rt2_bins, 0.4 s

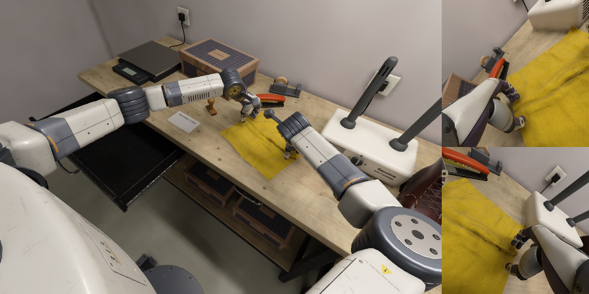R 695 -128 935, -1 1 -100, 97 -24 -2, 40, tips 15 19 124, 24 74 125, 6 74 126, -10 40 66, -21 39 60. L 755 98 935, -2 1 -100, -97 24 2, 40, tips 15 -19 125, 24 -73 126, 6 -74 125, -10 -40 66, -22 -39 60. Base. Camera 166 -186 1510, 52 37 -77, 61 -79 3

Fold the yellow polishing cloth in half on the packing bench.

0 128 128 119 128 126 128 149 128 128 128 128 128 128 128 128 128 128 128 128 128 128 128 128 128 118 128 128 128 150 128 128 128 128 128 128 128 128 128 128 128 128 128 128 128 128 128 128
